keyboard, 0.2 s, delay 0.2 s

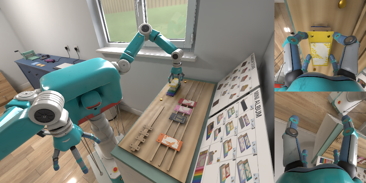R -258 403 253, -1 100 0, 80 1 60, 126, tips 0 -73 123, 72 0 123, 0 72 123, -72 0 123. L 242 543 902, -1 100 1, 98 1 21, 83, tips 0 49 123, 47 0 123, 0 -48 123, -48 0 123. Base. Camera 611, -7 56 83, 99 13 0

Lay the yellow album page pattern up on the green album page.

L> f14 s1 x19 index 0 -1 -1 middle -1 0 -1 ring 0 -1 -1
